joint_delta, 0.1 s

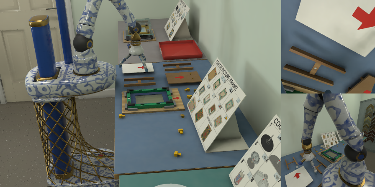R joints -50 24 -28 132 23 29 4, 363 138 65, 0 0 -100, 100 -2 0, 142, tips 0 -105 130, 93 54 131, -92 53 131. Torso joints 589. Base. Camera 282 -1892 901, 4 89 -45, 100 -7 -4

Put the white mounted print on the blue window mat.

R441521514460504517575500t500500500i500500500m500500500
